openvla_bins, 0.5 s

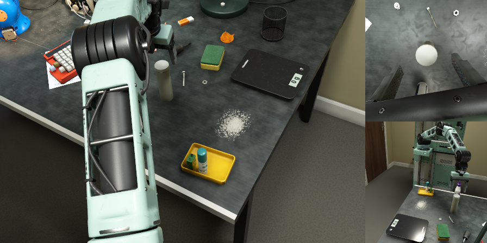R -70 -184 1062, 14 46 88, 96 15 -23, 84. Camera 885, -8 -63 -78

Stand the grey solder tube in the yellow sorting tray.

130 135 141 128 128 128 196
